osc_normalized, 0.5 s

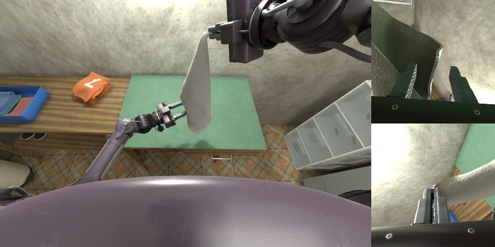R 475 -70 581, 77 43 -47, -41 -23 -88, 3. L 513 1 229, 43 -90 3, 90 43 0, 48. Base. Head 0 60. Camera 121 -1 759, 50 0 -87, 0 -100 0

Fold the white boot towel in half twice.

[0.000, 0.002, 0.000, 0.000, 0.000, 0.000, 1.00, 0.045, -0.064, -0.033, 0.028, 0.004, 0.091, 0.13, 0.000, 0.000, 0.000, 0.000, 0.000]
